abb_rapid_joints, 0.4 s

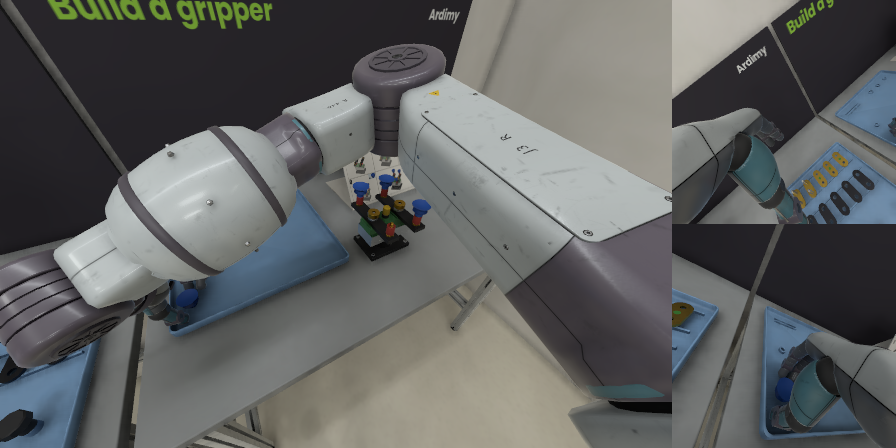R joints 131 2 -103 118 59 -98 126, 544 208 28, 6 -1 -100, 99 -15 6, 49, tips 21 23 153, 33 93 155, 9 93 154. L joints 45 81 36 116 88 -104 21, 505 547 357, 0 0 -100, -100 0 0, 119, tips 21 14 152, 30 -130 154, 6 -130 154. Torso joints 368. Base. Head -15 42. Camera 237 -21 445, 72 -19 -67, -26 -97 0
T_ROB_R: MoveAbsJ [131.3,2.3,-103.2,118.3,59.2,-97.8,125.7], vmax, fine, tool0;
T_ROB_R: g_MoveTo 49.5;
T_ROB_R: Set_thumb [21.5,23.1,153.2];
T_ROB_R: Set_index [33.5,92.8,154.6];
T_ROB_R: Set_middle [8.9,93.2,154.3];
T_ROB_L: MoveAbsJ [45.3,80.9,36.0,115.7,87.6,-104.4,20.9], vmax, fine, tool0;
T_ROB_L: g_MoveTo 119.0;
T_ROB_L: Set_thumb [21.4,13.5,151.9];
T_ROB_L: Set_index [29.9,-129.6,153.6];
T_ROB_L: Set_middle [5.7,-130.1,154.5];
Set_torso [367.8];
Set_base [0.0,0.0,0.0];
Set_head [-14.9,41.7];

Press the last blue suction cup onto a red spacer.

T_ROB_R: g_MoveTo 38.3;
T_ROB_R: Set_thumb [21.5,29.2,153.3];
T_ROB_R: Set_index [33.4,86.3,154.6];
T_ROB_R: Set_middle [8.9,87.0,154.3];
Set_base [0.1,0.1,0.0];
Set_head [-14.8,41.7];
